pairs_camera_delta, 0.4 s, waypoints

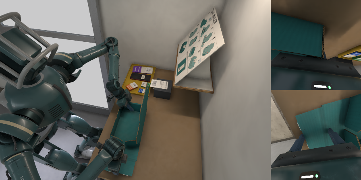R -80 358 791, 2 64 77, 21 -75 62, 82. L -22 117 1024, 49 68 54, 21 -70 68, 10. Base. Camera 1637, 0 -70 -72

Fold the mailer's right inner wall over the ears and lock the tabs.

R: position x=-1 y=-21 z=-22 rotation rx=+22.4 ry=+3.2 rz=-3.5 grip=-2 | L: position x=-1 y=+9 z=+11 rotation rx=-0.1 ry=+0.9 rz=-0.9 grip=-1 | base forward=+0 left=+0 turn_left=+0.0
